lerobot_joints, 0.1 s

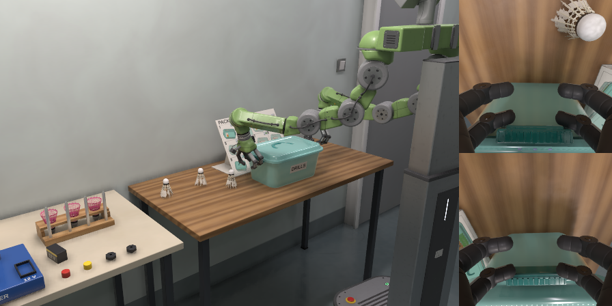R joints -21 16 39 50 60 -124 -119, 550 60 132, -3 29 -96, -99 -12 0, 47, tips 18 -31 131, 18 31 130, -18 32 131, -18 -32 130. L joints 41 24 36 37 146 133 -80, 497 483 106, 4 -29 -96, 99 13 1, 47, tips 19 31 131, 18 -31 131, -18 -31 131, -18 32 130. Torso joints 774. Base. Camera -1054 1473 791, 83 -46 -32, -49 -87 -1
{"right_j1.pos": -21.0, "right_j2.pos": 16.3, "right_j3.pos": 38.5, "right_j4.pos": 49.9, "right_j5.pos": 60.0, "right_j6.pos": -124.2, "right_j7.pos": -119.1, "right_grip.pos": 37, "right_thumb_x.pos": 18.5, "right_thumb_y.pos": -31.3, "right_thumb_z.pos": 130.5, "right_index_x.pos": 18.4, "right_index_y.pos": 31.2, "right_index_z.pos": 130.3, "right_middle_x.pos": -18.4, "right_middle_y.pos": 31.8, "right_middle_z.pos": 130.9, "right_ring_x.pos": -18.4, "right_ring_y.pos": -31.8, "right_ring_z.pos": 130.3, "left_j1.pos": 41.5, "left_j2.pos": 23.5, "left_j3.pos": 35.8, "left_j4.pos": 36.9, "left_j5.pos": 145.8, "left_j6.pos": 132.8, "left_j7.pos": -80.4, "left_grip.pos": 37, "left_thumb_x.pos": 18.7, "left_thumb_y.pos": 31.3, "left_thumb_z.pos": 130.6, "left_index_x.pos": 18.4, "left_index_y.pos": -31.4, "left_index_z.pos": 130.8, "left_middle_x.pos": -18.4, "left_middle_y.pos": -31.3, "left_middle_z.pos": 130.8, "left_ring_x.pos": -18.4, "left_ring_y.pos": 31.9, "left_ring_z.pos": 130.4, "t1.pos": 774.1, "forward.pos": 0.0, "left.pos": 0.0, "turn_left.pos": 0.0}

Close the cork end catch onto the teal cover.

{"right_j1.pos": -21.0, "right_j2.pos": 16.4, "right_j3.pos": 38.5, "right_j4.pos": 49.9, "right_j5.pos": 60.0, "right_j6.pos": -124.2, "right_j7.pos": -119.1, "right_grip.pos": 37, "right_thumb_x.pos": 18.5, "right_thumb_y.pos": -31.3, "right_thumb_z.pos": 130.5, "right_index_x.pos": 18.4, "right_index_y.pos": 31.6, "right_index_z.pos": 130.5, "right_middle_x.pos": -18.4, "right_middle_y.pos": 31.5, "right_middle_z.pos": 130.7, "right_ring_x.pos": -18.4, "right_ring_y.pos": -32.0, "right_ring_z.pos": 130.4, "left_j1.pos": 41.5, "left_j2.pos": 23.0, "left_j3.pos": 38.0, "left_j4.pos": 36.6, "left_j5.pos": 144.2, "left_j6.pos": 135.4, "left_j7.pos": -81.8, "left_grip.pos": 37, "left_thumb_x.pos": 18.7, "left_thumb_y.pos": 31.3, "left_thumb_z.pos": 130.6, "left_index_x.pos": 18.4, "left_index_y.pos": -31.7, "left_index_z.pos": 131.2, "left_middle_x.pos": -18.4, "left_middle_y.pos": -31.0, "left_middle_z.pos": 130.7, "left_ring_x.pos": -18.4, "left_ring_y.pos": 31.1, "left_ring_z.pos": 130.6, "t1.pos": 774.1, "forward.pos": 0.2, "left.pos": -0.1, "turn_left.pos": 0.0}
